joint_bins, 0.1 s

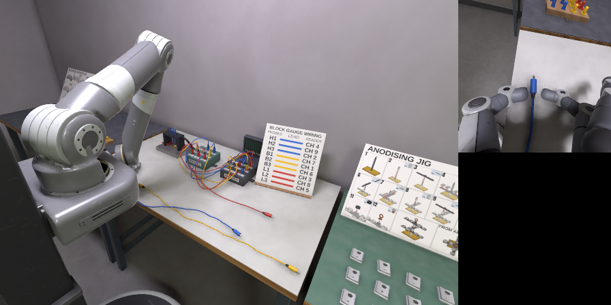R joints -19 65 22 129 -19 -49 59, 313 428 10, 6 73 -68, 99 6 15, 22, tips 0 -23 157, 30 124 157, 0 22 160, -30 125 157. Torso joints 850. Camera -100 -551 667, 70 52 -49, 61 -79 4

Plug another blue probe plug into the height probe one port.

128 128 128 128 128 128 128 27 128 132 128 128 128 128 128 124 128 128 128 128 128
